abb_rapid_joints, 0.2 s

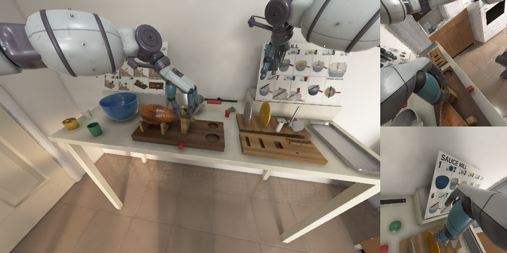R joints 147 45 -95 82 66 -99 81, 889 -369 242, -1 -1 -100, 64 -77 0, 59, tips 21 4 153, 21 112 155, 9 54 93. L joints 145 39 -102 96 135 -65 -55, 706 29 140, 1 -1 -100, 23 97 -1, 13, tips 24 -44 153, 34 -77 154, 8 -76 154. Torso joints 279. Base. Head 0 36. Camera 265 0 393, 80 0 -59, 0 -100 0
T_ROB_R: MoveAbsJ [147.2,45.2,-94.7,82.1,65.5,-99.1,80.8], vmax, fine, tool0;
T_ROB_R: g_MoveTo 58.8;
T_ROB_R: Set_thumb [21.5,3.7,153.4];
T_ROB_R: Set_index [20.9,111.7,154.6];
T_ROB_R: Set_middle [8.8,54.0,93.2];
T_ROB_L: MoveAbsJ [145.5,38.8,-101.7,96.0,134.5,-64.8,-55.2], vmax, fine, tool0;
T_ROB_L: g_MoveTo 12.7;
T_ROB_L: Set_thumb [23.8,-43.7,152.5];
T_ROB_L: Set_index [33.8,-77.1,154.0];
T_ROB_L: Set_middle [8.1,-76.4,153.7];
Set_torso [279.2];
Set_base [0.0,0.0,0.0];
Set_head [0.0,36.5];

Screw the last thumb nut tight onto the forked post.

T_ROB_R: MoveAbsJ [147.2,45.3,-94.7,82.2,65.6,-99.1,80.8], vmax, fine, tool0;
T_ROB_R: g_MoveTo 58.6;
T_ROB_R: Set_thumb [21.5,4.0,153.4];
T_ROB_R: Set_index [21.0,111.9,154.6];
T_ROB_R: Set_middle [8.8,53.9,92.5];
T_ROB_L: MoveAbsJ [143.3,35.8,-99.4,91.4,137.3,-73.7,-67.0], vmax, fine, tool0;
T_ROB_L: g_MoveTo 0.2;
T_ROB_L: Set_thumb [26.0,-75.5,138.0];
T_ROB_L: Set_index [31.0,-60.5,148.3];
T_ROB_L: Set_middle [7.7,-60.1,146.2];
Set_base [0.1,0.0,0.0];
